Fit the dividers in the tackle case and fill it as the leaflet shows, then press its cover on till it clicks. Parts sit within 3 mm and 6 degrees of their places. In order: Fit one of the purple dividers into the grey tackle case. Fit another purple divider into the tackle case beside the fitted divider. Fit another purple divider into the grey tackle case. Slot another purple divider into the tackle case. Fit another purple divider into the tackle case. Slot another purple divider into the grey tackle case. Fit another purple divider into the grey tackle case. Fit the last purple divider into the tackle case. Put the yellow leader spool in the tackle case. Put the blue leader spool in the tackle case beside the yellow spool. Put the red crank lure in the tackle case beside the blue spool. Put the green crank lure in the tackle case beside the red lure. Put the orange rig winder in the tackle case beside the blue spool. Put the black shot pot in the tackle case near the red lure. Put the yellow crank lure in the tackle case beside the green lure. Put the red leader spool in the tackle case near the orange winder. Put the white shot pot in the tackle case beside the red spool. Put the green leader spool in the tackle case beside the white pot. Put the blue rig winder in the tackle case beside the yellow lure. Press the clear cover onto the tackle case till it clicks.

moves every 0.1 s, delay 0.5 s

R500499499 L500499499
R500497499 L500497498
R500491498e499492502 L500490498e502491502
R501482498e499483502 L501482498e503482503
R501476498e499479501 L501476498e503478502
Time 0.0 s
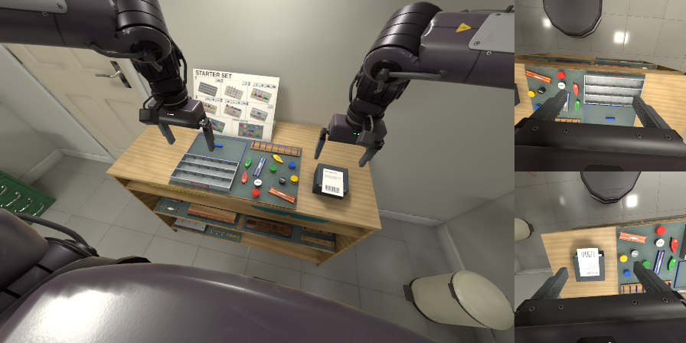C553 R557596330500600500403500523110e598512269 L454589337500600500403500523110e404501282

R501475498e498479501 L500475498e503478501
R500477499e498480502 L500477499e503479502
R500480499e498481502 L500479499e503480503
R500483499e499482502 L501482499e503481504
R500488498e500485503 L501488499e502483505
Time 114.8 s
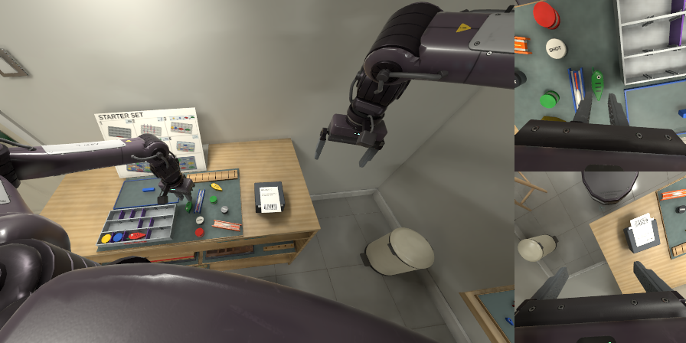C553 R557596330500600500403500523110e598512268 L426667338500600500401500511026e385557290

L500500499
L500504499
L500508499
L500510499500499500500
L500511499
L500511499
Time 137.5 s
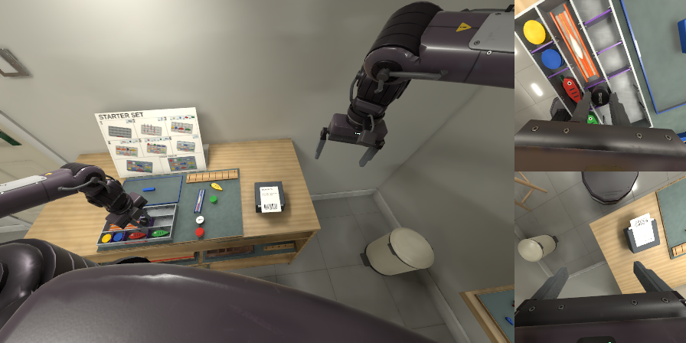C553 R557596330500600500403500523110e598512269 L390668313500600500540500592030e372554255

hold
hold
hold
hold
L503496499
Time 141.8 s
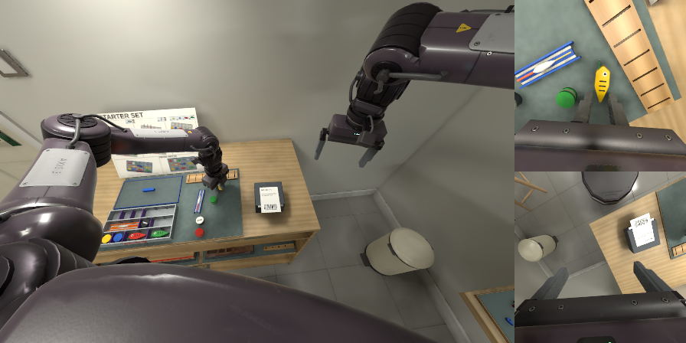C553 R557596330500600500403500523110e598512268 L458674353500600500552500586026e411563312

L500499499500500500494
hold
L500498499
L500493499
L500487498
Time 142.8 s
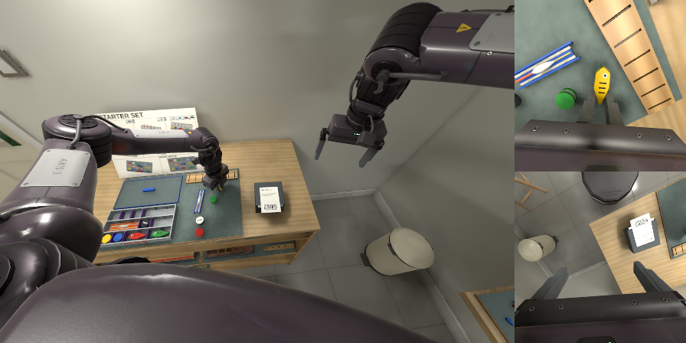C553 R557596330500600500403500523110e598512268 L458673353500600500552500585016e411563312

L469497473500488500500
L463499469500485500500
L458500465500483500500
L457500462500482500500
L457501463500482500500
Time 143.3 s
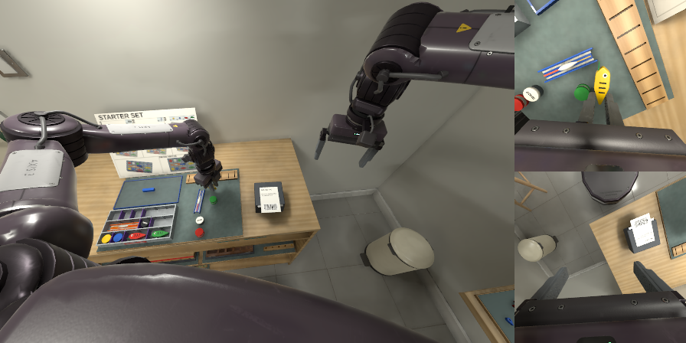C553 R557596330500600500403500523110e598512268 L452664349500600500545500590016e403558308

L460502466499484500500
L464503468499485500500
L471503474500488501500
L477503480500491501500
L485502487500494500500
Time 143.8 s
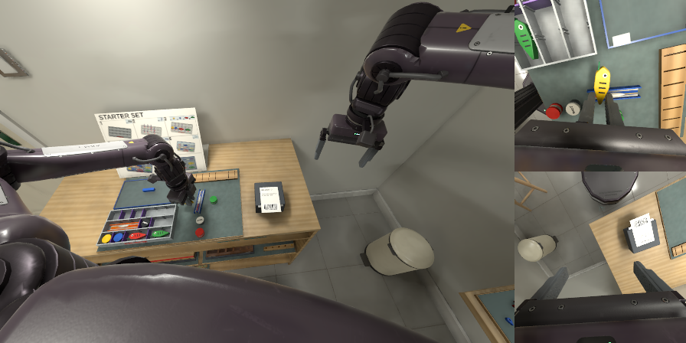C553 R557596330500600500403500523110e598512268 L430664331500600501515499599016e385557288

L492501491500496500500
L497500495
hold
hold
hold
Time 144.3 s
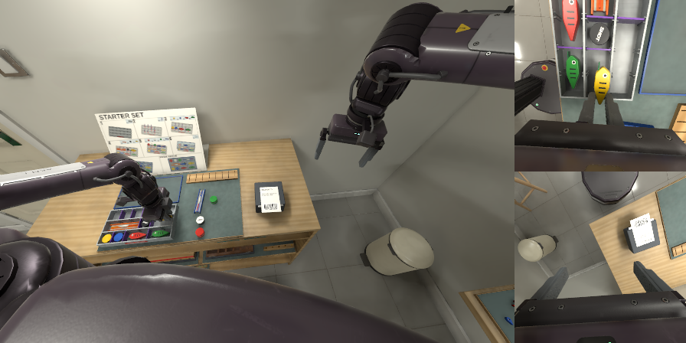C553 R557596330500600500403500523110e598512269 L413666317500600500491500600016e375555269

hold
L500504499
L500509500500499500500
L500511500
L501511499
L501511498
L501510498
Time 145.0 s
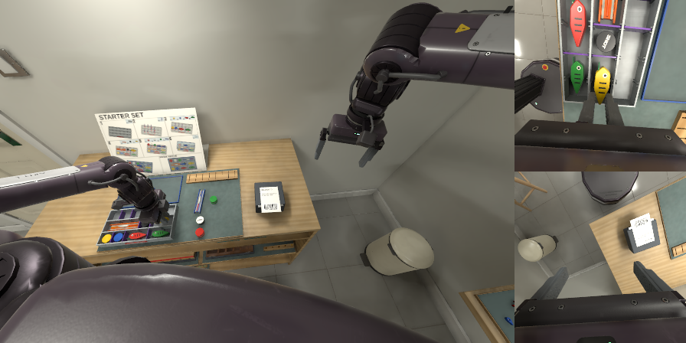C553 R557596330500600500403500523110e598512269 L411666315500600500489500599016e374555266

L501505499
L500501499
hold
hold
L501499499500500500510
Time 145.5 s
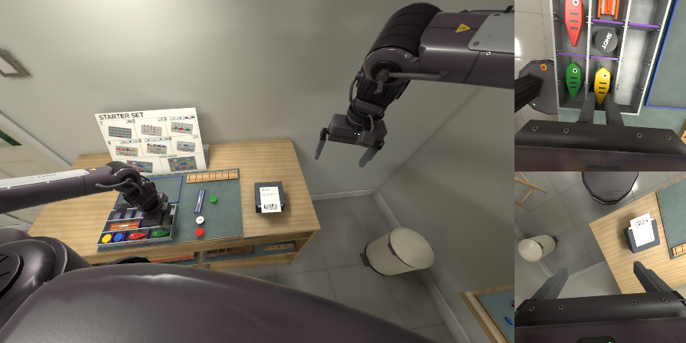C553 R557596330500600500403500523110e598512269 L411673315500600500488500599016e375556270

L501499499500500500504
L501498499
L501493499
L501488499
L502481499
L504478497500502500500
L510480495500507500500
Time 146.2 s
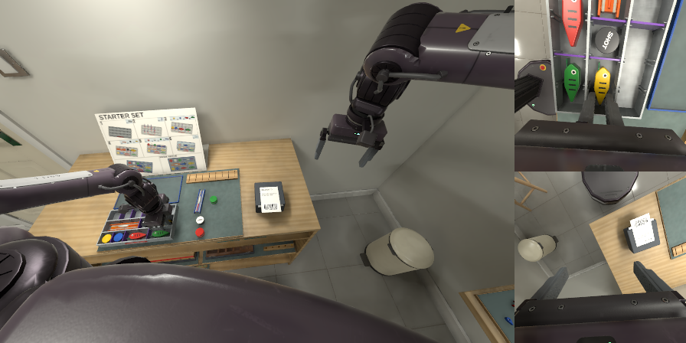C553 R557596330500600500403500523110e598512269 L411674315500600500488500599016e376556271

L518486494500512500500
L528494491500519500500
L536500488500525500521
L543503485500529500500
L545505484500530500500e514505535
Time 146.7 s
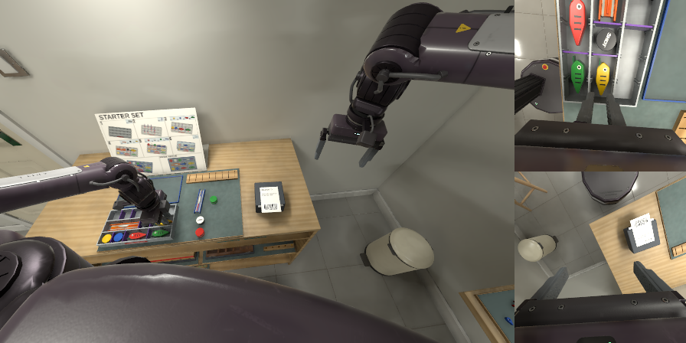C553 R557596330500600500403500523110e598512269 L413666315500600500491500600020e374555267

L540506486500527500500
L531504490501522500500
L522504491500515500500
L513502495500508500500
L506501497500504500500
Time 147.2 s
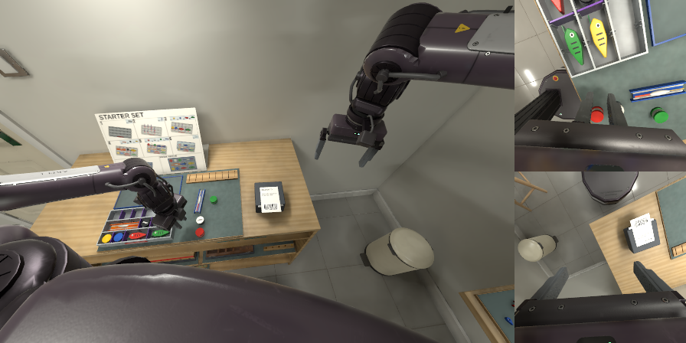C553 R557596330500600500403500523110e598512269 L431665309500600500535500594030e376556273

L502500498
hold
hold
L500505499
L500510499
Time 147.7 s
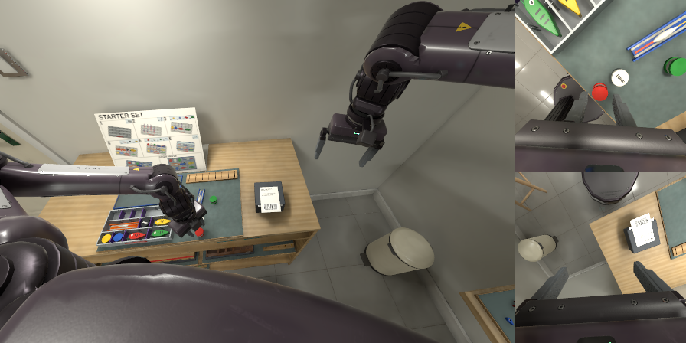C553 R557596330500600500403500523110e598512269 L444667305500600500562500579041e383558286

L500512498
L501511499501500500494
L501507498
hold
hold
L500499499500499500494
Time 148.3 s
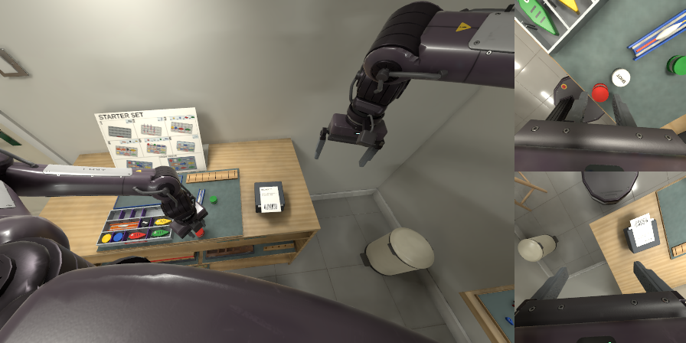C553 R557596330500600500403500523110e598512269 L444669305500600500562500578041e384559288

L500499499500499500494
L500499499500500500494
hold
L501498499
L501493499500500500494
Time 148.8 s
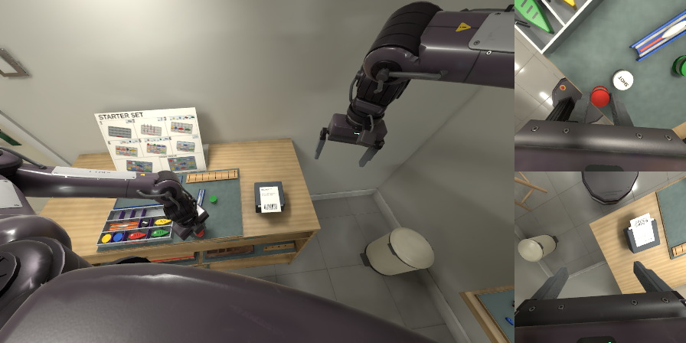C553 R557596330500600500403500523110e598512269 L444673305500600500562500578035e385561288

L500487499
L499481499
L496478499500501500500
L488480501500503500500
L478485503500504500500
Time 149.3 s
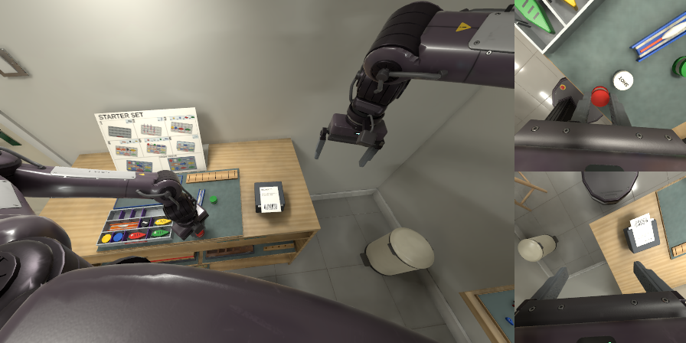C553 R557596330500600500403500523110e598512269 L444672305500600500562500579030e384560288

L468492505500505500500
L459497506500507501500
L452499508500508500500
L446500509500509500500
L443500509500510501500
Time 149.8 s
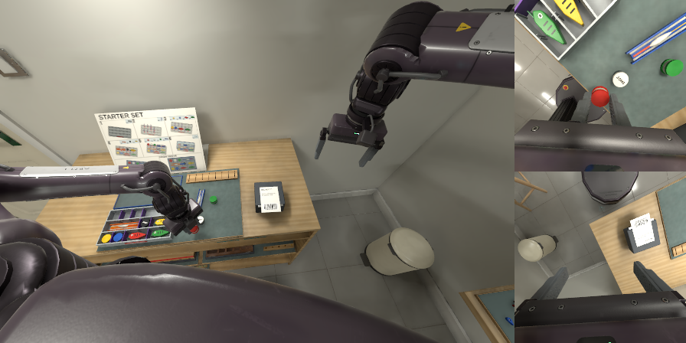C553 R557596330500600500403500523110e597512269 L440662306500600500564499577030e380557282

L442499510501510501500
Re498501503 L442499510501510500500e497500481
L442499510500511500500e499502488
L443500509500511501500
L443501509500510501500
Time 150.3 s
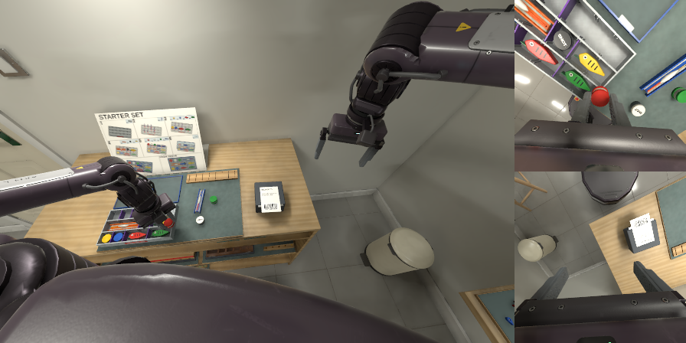C553 R557596330500600500403500523110e598512269 L414661310500600500575500566030e373554263

L447501509500509501500
L452502508500509501500
L461502506501507500500
L470502504501505500500
L480501503500504501500
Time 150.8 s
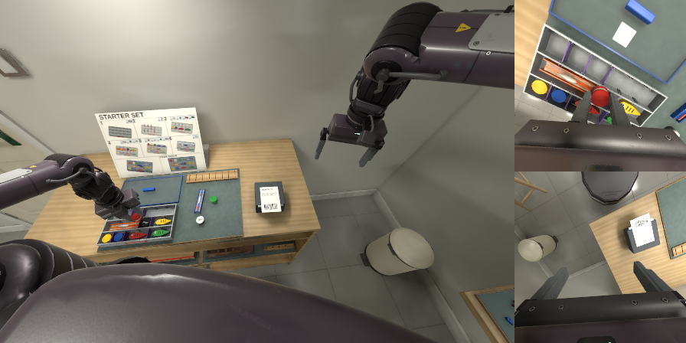C553 R557596330500600500403500523110e598512269 L381662316500600500586500550030e372554253

L489501501500502501500
L496500500
hold
hold
hold
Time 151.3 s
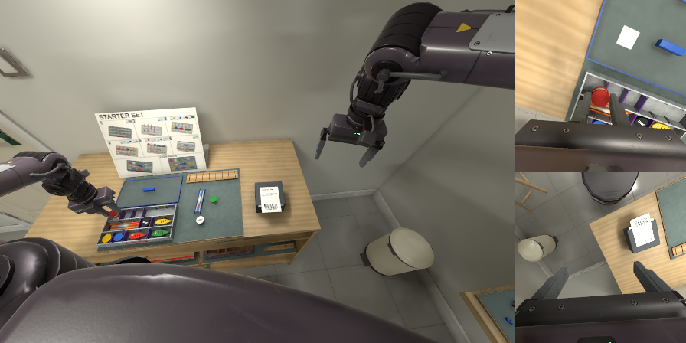C553 R557596330500600500403500523110e598512269 L359664320500600500592500538030e373553258

hold
hold
L502499499
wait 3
L500504498500501500508
L500510498
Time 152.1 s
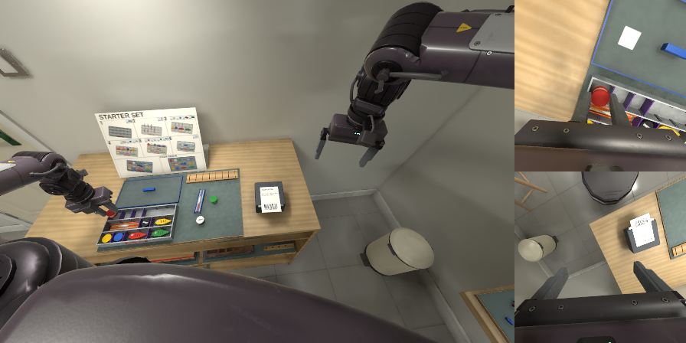C553 R557596330500600500403500523110e598512269 L356664321500600500593500537030e373554260

L500511499
L500509499
L501505499
L501501498500500500510
L501499498500500500508
hold
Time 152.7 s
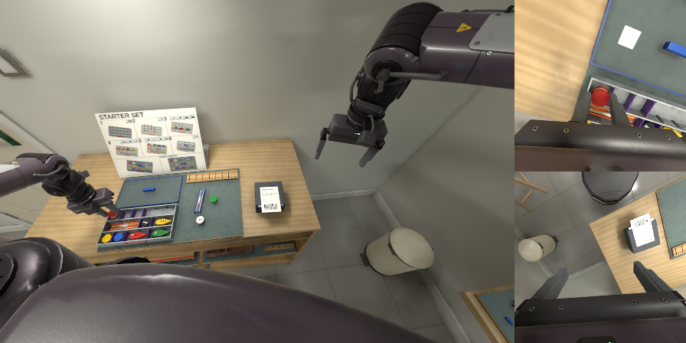C553 R557596330500600500403500523110e598512269 L357666321500600500593500537030e373554261

hold
hold
hold
hold
L501499499
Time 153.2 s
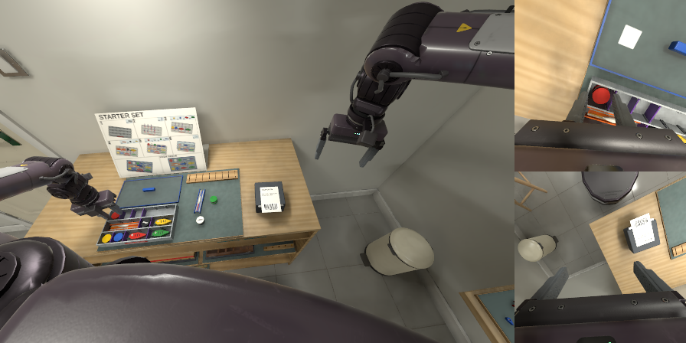C553 R557596330500600500403500523110e598512269 L356669321500600500593500537040e374554263

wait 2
L502496499
L505494498
L513491498
L521489498500500500503
L531490498
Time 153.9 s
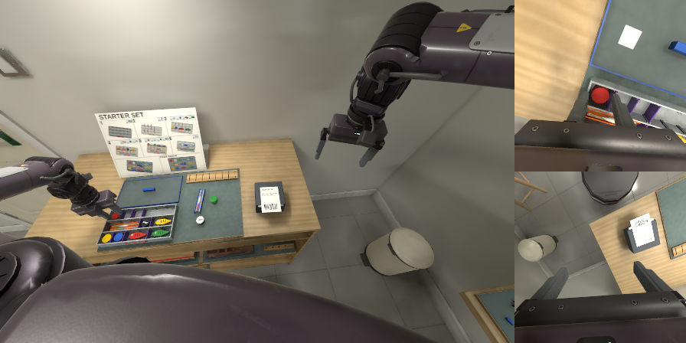C553 R557596330500600500403500523110e598512269 L356669321500600500593500537038e374554263

L540492497
L548495497e501503498
L555498496
L558499496
L558500496
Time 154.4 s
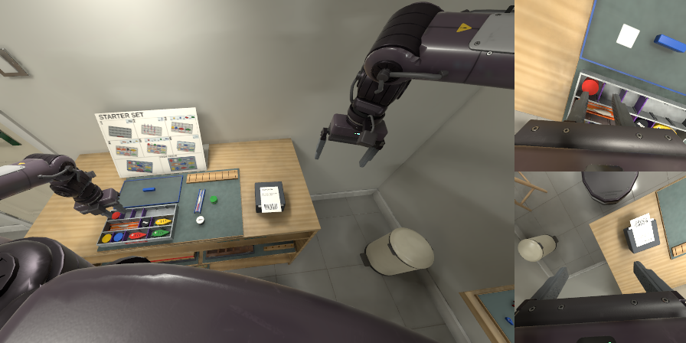C553 R557596330500600500403500523110e598512269 L364666320500600500593500537038e373554260

L559500496
L559499496
L558500496
L557501496e511504536
L554502496e515502539
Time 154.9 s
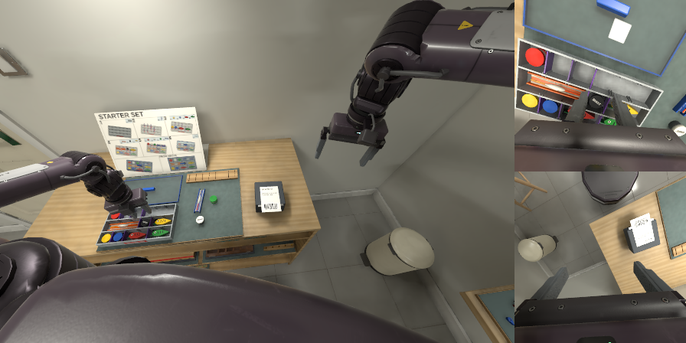C553 R557595330500600500403500523110e598512269 L392664319500600500593500537041e373553259

L550502497e517503538
L541503497e517504533
L531503497
L521502497
L512501497
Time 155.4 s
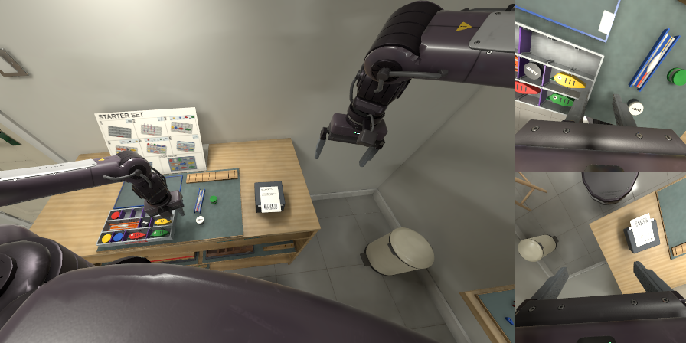C553 R557596330500600500403500523110e598512269 L424665318500600500593500536041e376556273

L506500498
L502499499
hold
hold
hold
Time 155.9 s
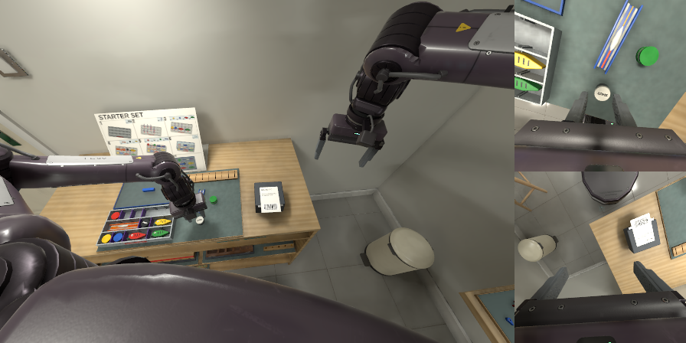C553 R557596330500600500403500523110e598512268 L441667317500600500593500537041e384558289

hold
L500505499
L500510499
L500512499
L500511499501500500497
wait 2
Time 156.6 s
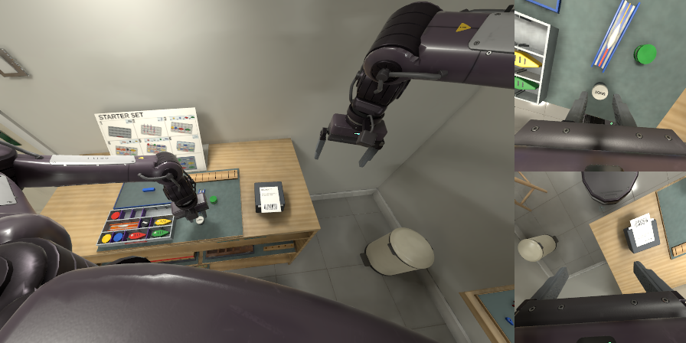C553 R557596330500600500403500523110e598512269 L442667317500600500593500537041e385558290

hold
L501500499500500500497
hold
L500499499500500500497
hold
